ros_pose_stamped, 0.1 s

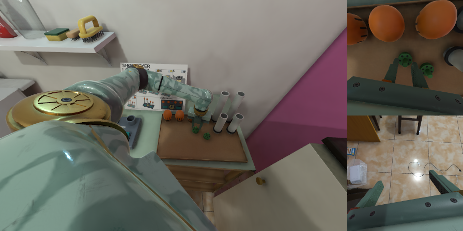R -203 -455 516, -41 -42 -81, -84 51 16, 110. L 472 283 835, -1 -1 -100, 50 -87 0, 30. Base. Head 50 49. Camera 110 60 1389, 43 50 -75, 76 -65 0
right_pose: {position: {x: -0.2031, y: -0.4549, z: 0.5159}, orientation: {x: 0.488, y: -0.816, z: 0.079, w: 0.300}}
right_gripper: {position: 0.1100}
left_pose: {position: {x: 0.4716, y: 0.2829, z: 0.8348}, orientation: {x: 0.966, y: 0.257, z: -0.004, w: 0.002}}
left_gripper: {position: 0.0304}
base: {forward: 0.0000, left: 0.0000, turn_left: 0.000}
head: {pan: 0.867, tilt: 0.851}

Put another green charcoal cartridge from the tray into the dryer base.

right_pose: {position: {x: -0.2031, y: -0.4549, z: 0.5158}, orientation: {x: 0.488, y: -0.816, z: 0.079, w: 0.300}}
left_pose: {position: {x: 0.4712, y: 0.2824, z: 0.8345}, orientation: {x: 0.966, y: 0.257, z: -0.004, w: 0.002}}
left_gripper: {position: 0.0004}
base: {forward: 0.0001, left: 0.0000, turn_left: 0.000}
